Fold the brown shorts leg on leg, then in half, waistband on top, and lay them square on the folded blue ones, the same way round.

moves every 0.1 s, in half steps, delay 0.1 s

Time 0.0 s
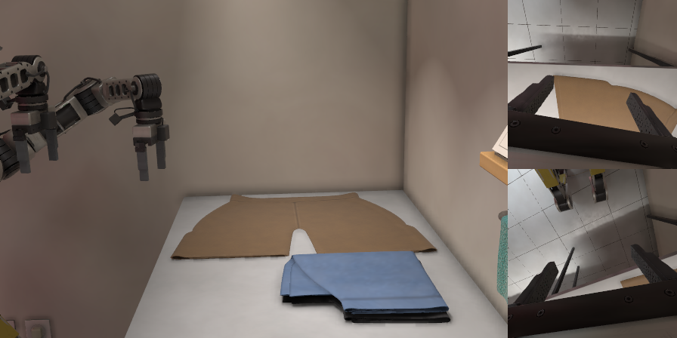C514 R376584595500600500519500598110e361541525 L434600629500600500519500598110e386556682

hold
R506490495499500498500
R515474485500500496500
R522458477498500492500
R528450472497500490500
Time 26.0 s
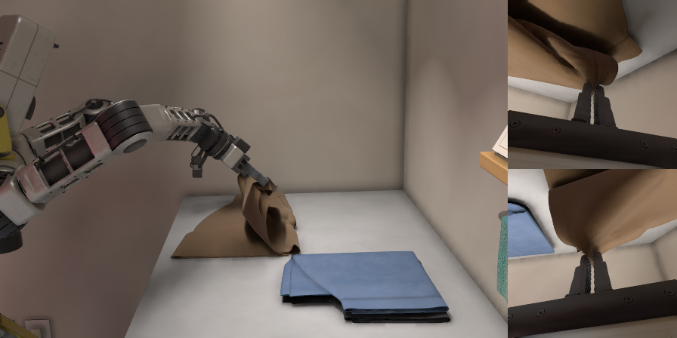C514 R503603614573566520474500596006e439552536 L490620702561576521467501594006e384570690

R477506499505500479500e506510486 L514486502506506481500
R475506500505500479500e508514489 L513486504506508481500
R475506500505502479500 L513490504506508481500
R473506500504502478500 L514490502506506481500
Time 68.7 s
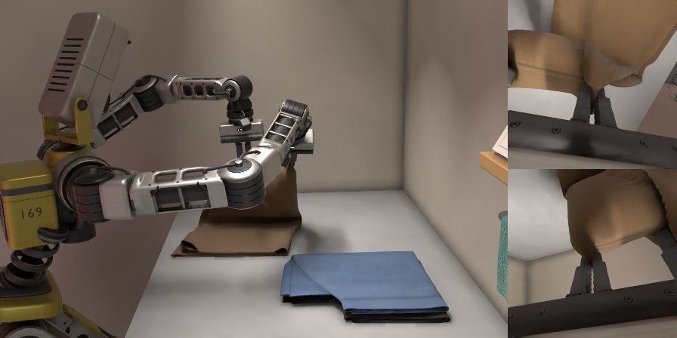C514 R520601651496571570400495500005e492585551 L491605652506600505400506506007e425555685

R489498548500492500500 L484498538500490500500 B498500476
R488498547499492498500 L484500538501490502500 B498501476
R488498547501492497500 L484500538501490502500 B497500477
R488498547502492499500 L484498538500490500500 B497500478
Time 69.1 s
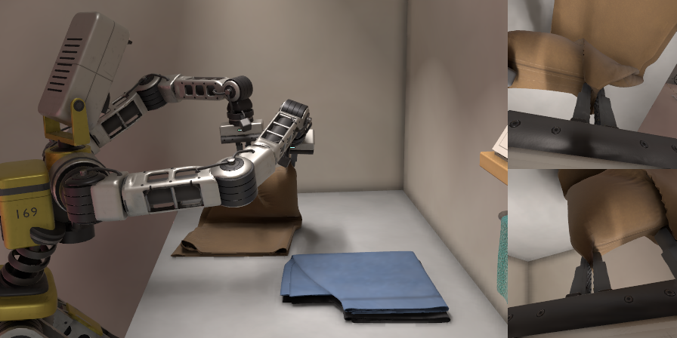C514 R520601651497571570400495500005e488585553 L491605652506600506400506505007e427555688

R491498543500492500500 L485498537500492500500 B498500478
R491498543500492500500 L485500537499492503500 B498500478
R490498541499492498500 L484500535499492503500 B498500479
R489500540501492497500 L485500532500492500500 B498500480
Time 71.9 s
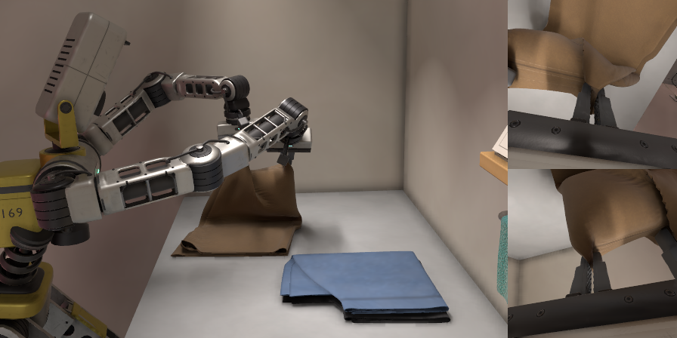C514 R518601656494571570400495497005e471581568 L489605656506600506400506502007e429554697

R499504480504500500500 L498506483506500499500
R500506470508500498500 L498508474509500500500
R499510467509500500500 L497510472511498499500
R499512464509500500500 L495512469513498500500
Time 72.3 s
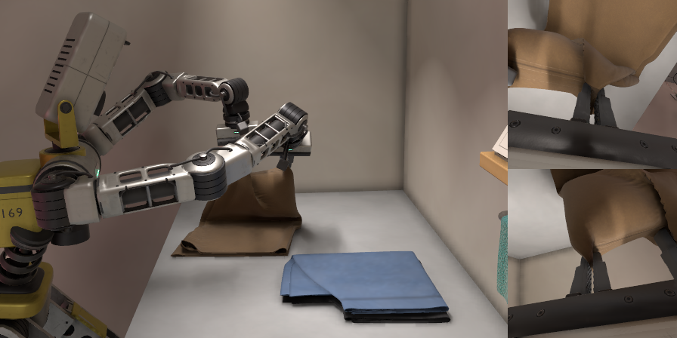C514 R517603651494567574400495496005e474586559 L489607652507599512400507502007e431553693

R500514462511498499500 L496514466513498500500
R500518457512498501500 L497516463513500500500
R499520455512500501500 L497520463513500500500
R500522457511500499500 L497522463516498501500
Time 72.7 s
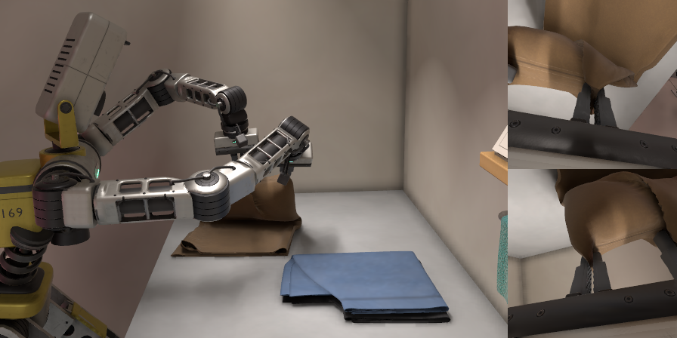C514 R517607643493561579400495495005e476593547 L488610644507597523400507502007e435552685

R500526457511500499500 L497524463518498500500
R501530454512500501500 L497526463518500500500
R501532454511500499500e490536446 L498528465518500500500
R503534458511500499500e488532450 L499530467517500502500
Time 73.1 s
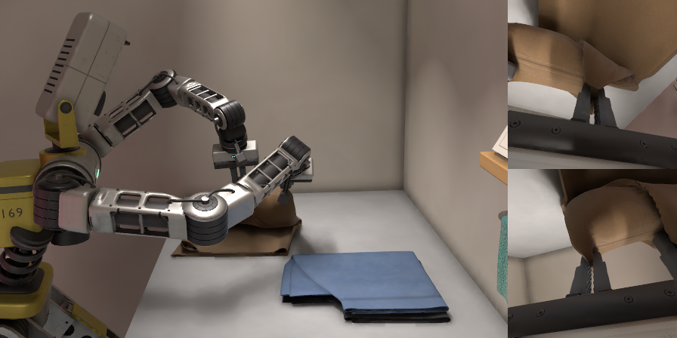C514 R516613634493555583400496494005e474601535 L488616637508593535400507502007e440552673

R502536461509500500500 L499532469516500501500
R503536462509500500500 L499532471516500501500
R502534465509500500500 L498530474514500502500
R504530469506502499500 L500526478512500501500
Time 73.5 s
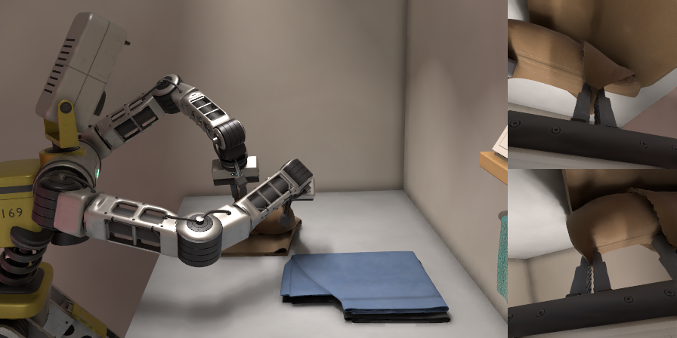C514 R516621626492549587400496493005e472608528 L488622630507589546400506503007e444555663

R505526475506502499500 L500522482509500500500
R503514485 L498514488
L497506495503500501500
hold
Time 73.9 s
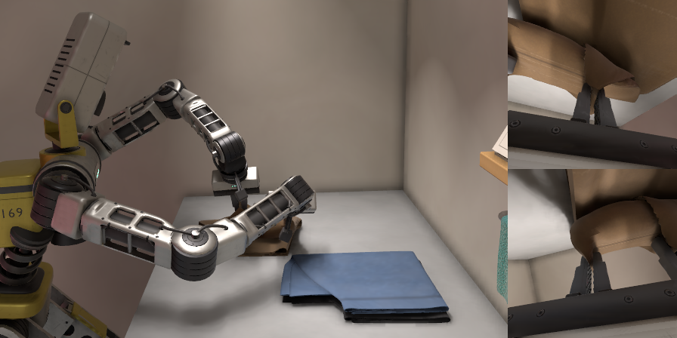C514 R517624623492547588400496493005e470612525 L488626628508586550400507504008e446557658

L500500500
hold
hold
R504490503 L497490506498500501500
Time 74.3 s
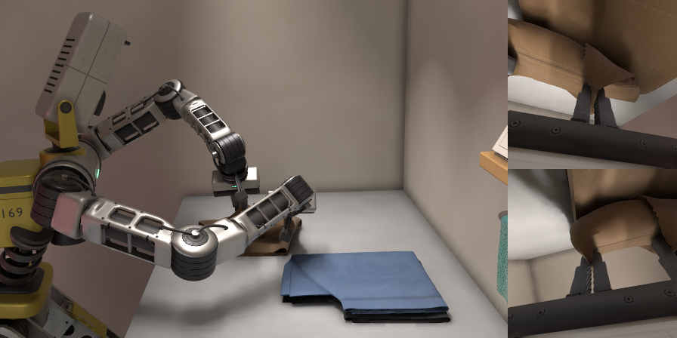C514 R517624623492547588400496493005e470612525 L488626628508586550400506504007e446557658

R503480510497502499500 L498482513496500502500
R504472516 L499476519494498501500
R504470521 L498474522494498501500e487482527
R504468525497500499500 L498472526492500502500e484480531
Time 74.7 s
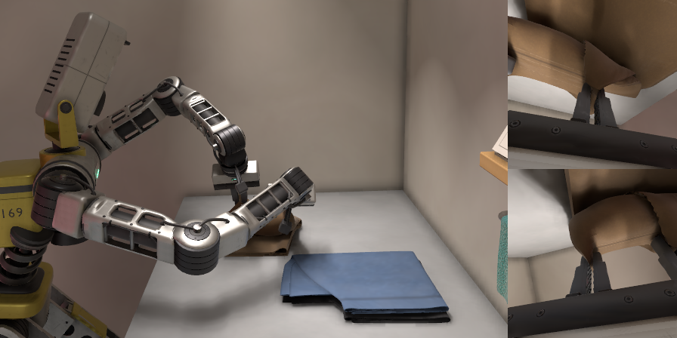C514 R517619627493548588400496494005e472609528 L488621631507588547400507503008e444554663

R505468527 L499472528492500502500
R505466531497502499500 L499472532492500502500
R505466536496502497500 L498470535492498502500
R503464546495502498500 L497468542490498503500
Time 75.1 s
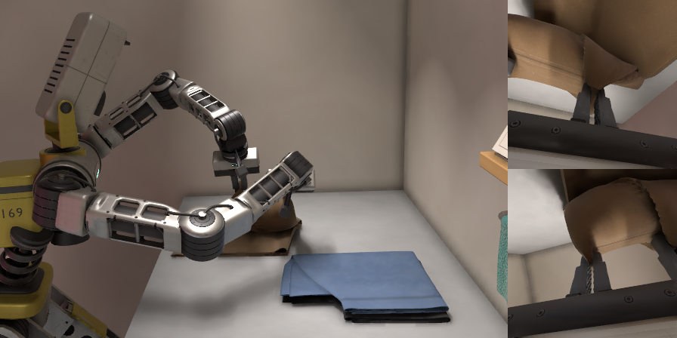C514 R517612634493550586400497493005e474604535 L488615638507591541400507503008e440551671

R504464555493502499500e512456553 L496468549488500502500
R505464563493502499500 L498468557488500502500
R505464565493502499500 L497470560488500502500
R505472556492502497500 L498476548488500502500
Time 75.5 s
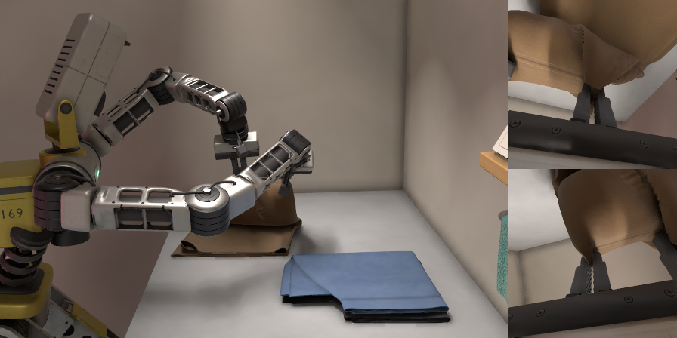C514 R517605647492554584400496494005e476595548 L488608650506594533400506502008e434550683

R504482538492502497500 L497484533489500501500
R504498512499502498500 L498498510500500500500
R504516487504502500500 L498514492510500502500
R507534465509502500500 L498530474516500501500
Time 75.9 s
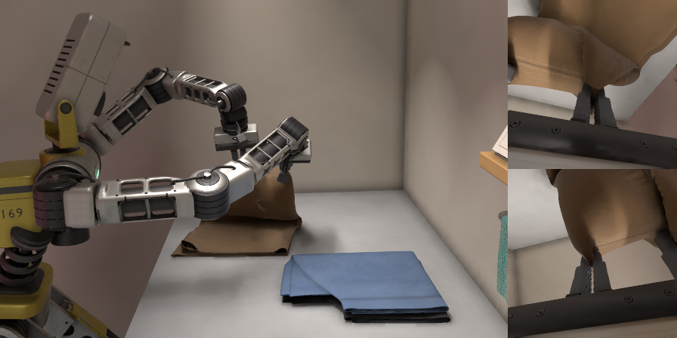C514 R517605651493556583400496494005e475594553 L488608653507594532400506502007e433550686

R505544457509502500500 L498540465516500501500
R503548453509502500500 L498544462516500501500e528504449
R504546455508500498500 L499544464514500502500
R504542460508500498500 L497540468514500502500
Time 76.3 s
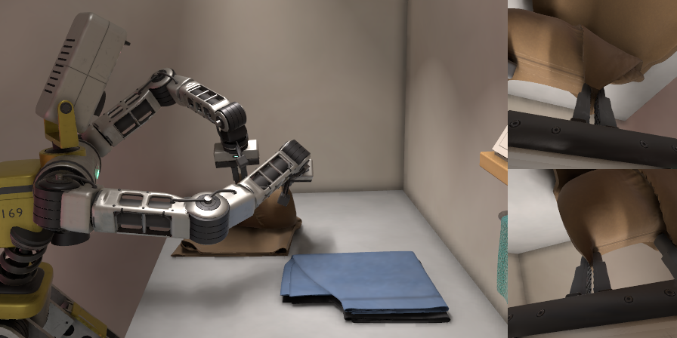C514 R517614642493550586400497494005e475603542 L488617645507590543400506503007e439551676

R503536462509500500500 L497536472513500502500
R504532464509502500500e492526463 L498532474512500501500
R506530468508502498500 L498532474512500501500
R505528470506502499500 L497530477512500501500
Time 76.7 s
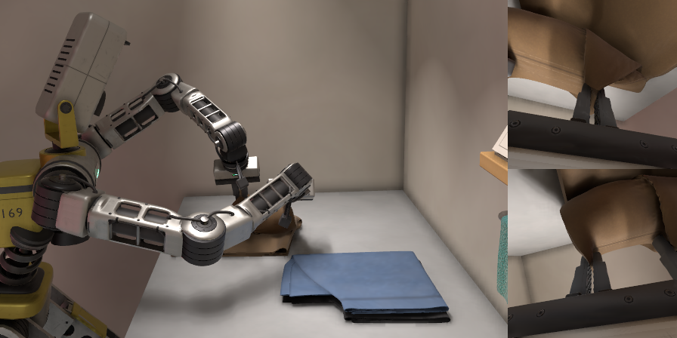C514 R517622635493545589400497494005e473610534 L488624639507586551400506503008e443555667

R503524471506502499500 L497526481510500502500
R503522476506502499500 L498524483508500503500
R504518478 L496522484507500501500
R506510486502500499500 L497514490
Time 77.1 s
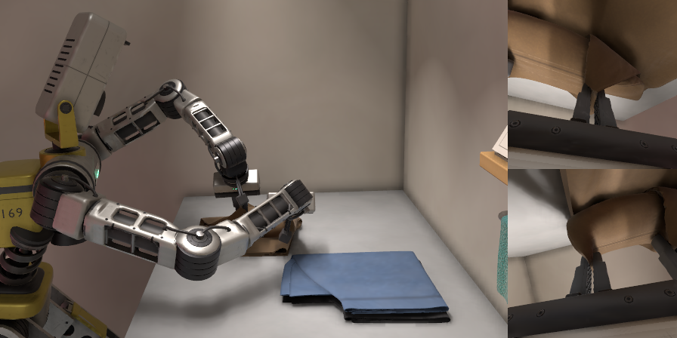C514 R517627631493541591400497494005e470615530 L488629636507582556400506504008e446558660

hold
hold
hold
R503496494502504499540 L495500498502498504540
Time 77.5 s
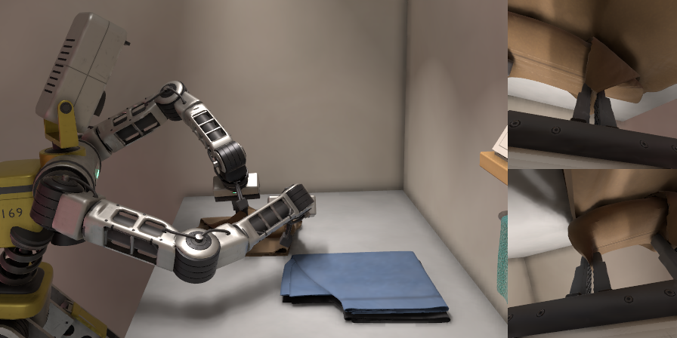C514 R517627630492541591400497493005e470615530 L488629635508582557400506504008e446558660

R504494491502504499540 L493500495502498504540
R505492484502502499530 L491496491499500503540
R505488479 L490488485496500500519
R506480468496500500500 L489478479491500500500
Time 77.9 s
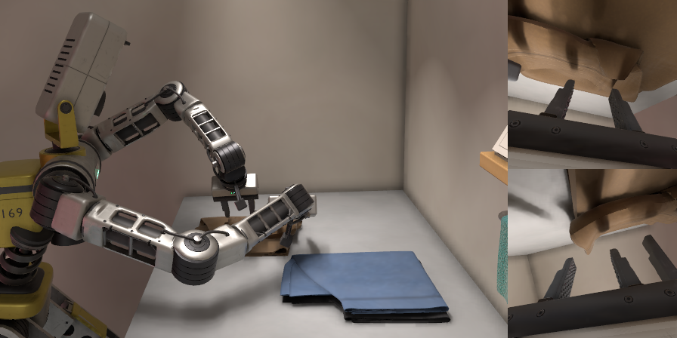C514 R518626627494540591400498495052e470615527 L486628633506582556400505504062e446557659

R506470456491500500500 L488470472487500500500
R508460446487500500500 L491458473482500500500
R507454440482500500500 L492448477479498499500
R504448439478500500500e504440473 L495442487475498500500
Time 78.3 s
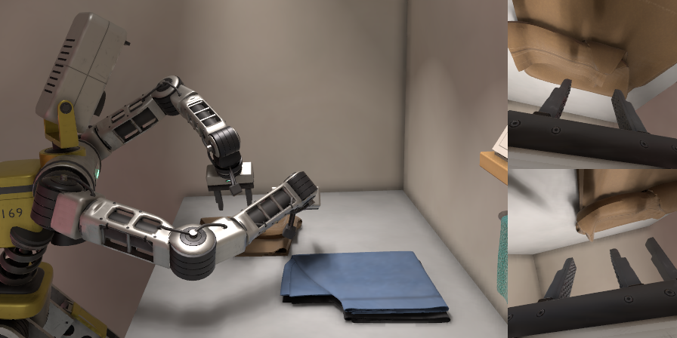C514 R520617616494549587400497495052e470608522 L484620628506589546400505503062e443553662

R503446440475500500500 L501438497473500500500
R502448443473500500500 L503440510473500500500
R501456445471500501500 L506446520473500500500e474484554
R499462455473500500500 L507454526473500500500
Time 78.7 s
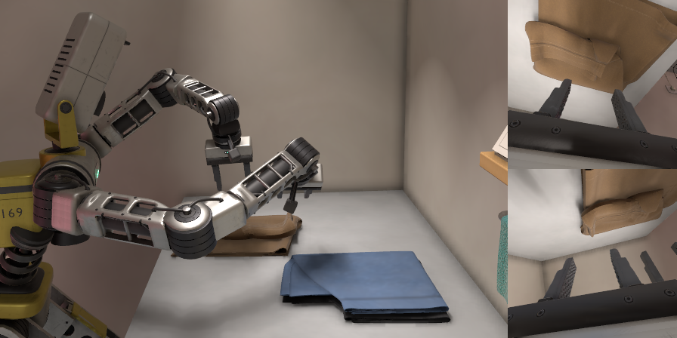C514 R520606603495565576400496496052e471595518 L484607629506596527400506501062e439549673

R498468465478500500500 L505462527478500500500
R500482482487500500500 L505480518487500500500
hold
R502502499
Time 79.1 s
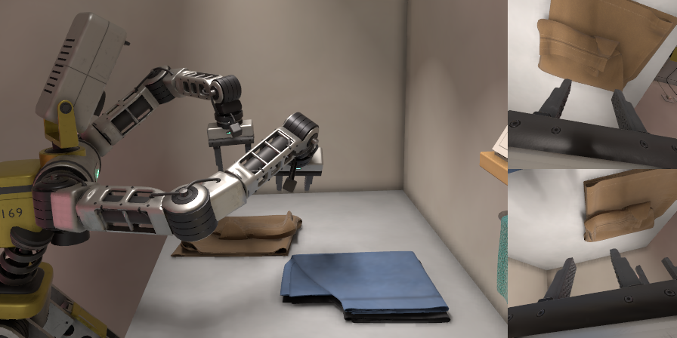C514 R520602599495573568400496497052e471590519 L485602633506599516400506501062e436549680

L499500498
hold
L500500500
hold
R501500502
hold
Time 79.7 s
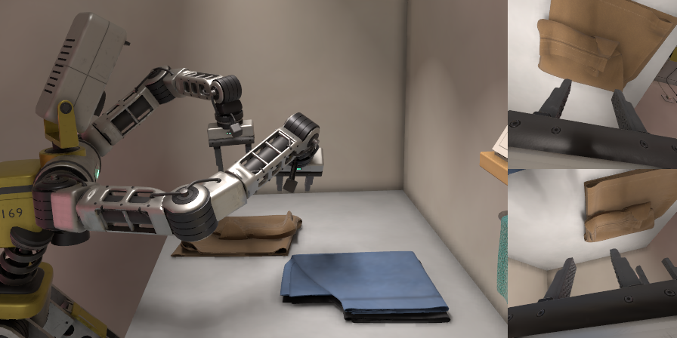C514 R520602598494573569400495497052e471590519 L485602633506599516400506501062e436549679

hold
hold
R499500494498506501500 L506506511498500501540
R499498485496514502500 L512514523498502501540
R499496480496518502500 L518520531496504500535
